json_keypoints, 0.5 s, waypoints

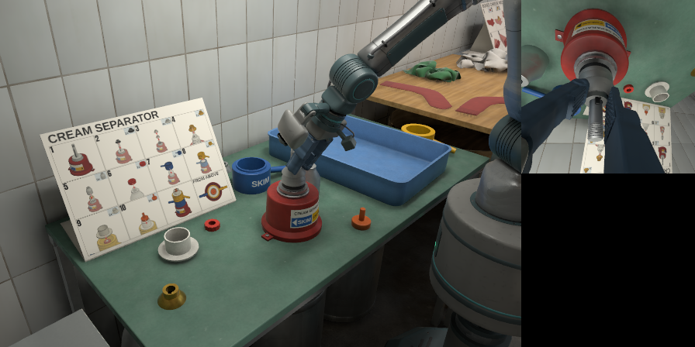R 469 325 179, 44 12 -89, 16 97 20, 28. Base. Camera 36 1102 637, 50 -73 -47, -83 -56 0
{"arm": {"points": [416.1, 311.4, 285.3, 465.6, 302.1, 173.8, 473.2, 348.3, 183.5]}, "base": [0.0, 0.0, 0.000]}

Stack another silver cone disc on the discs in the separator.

{"arm": {"points": [417.5, 310.4, 281.4, 466.5, 306.2, 170.4, 472.6, 342.9, 178.2]}, "base": [-0.1, -0.9, 0.000]}
